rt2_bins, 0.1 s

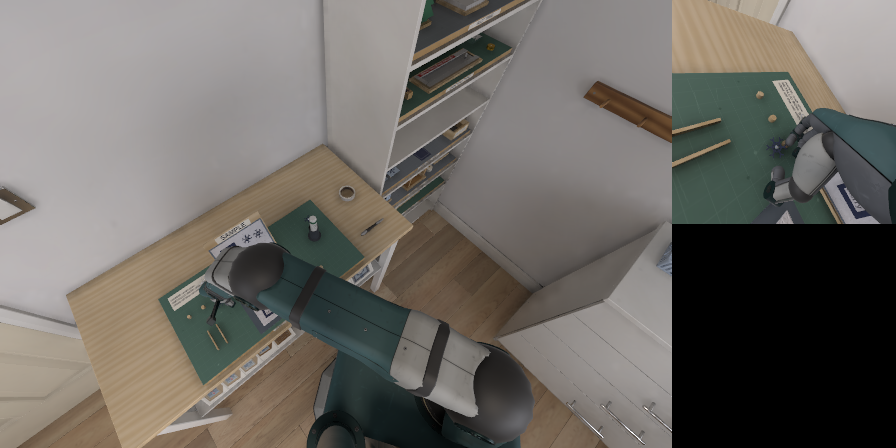R 164 606 33, -3 -17 -98, 19 97 -17, 23, tips 16 21 106, 16 74 108, 6 43 74. Base. Camera 5 190 971, 49 13 -86, 25 -97 0

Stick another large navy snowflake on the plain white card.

0 126 127 128 128 128 129 194 128 128 128 128 128 128 128 128 128 128 128 128
